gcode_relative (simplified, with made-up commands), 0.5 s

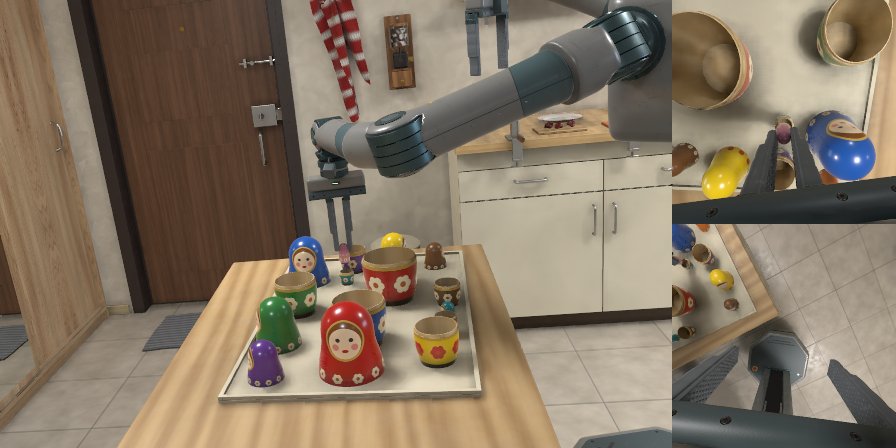R 443 12 1311, 0 0 -100, 0 -100 0, 128. L 617 421 965, -1 0 -100, 72 69 -1, 19. Base. Camera -365 1520 1461, 64 -71 -29, -76 -64 -11

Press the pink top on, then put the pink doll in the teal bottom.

T1 G91 G1 X0.0 Y0.3 Z0.0
T2 G91 G1 X-0.2 Y-0.8 Z0.5 A0.0 B0.0 C0.0 S0.4
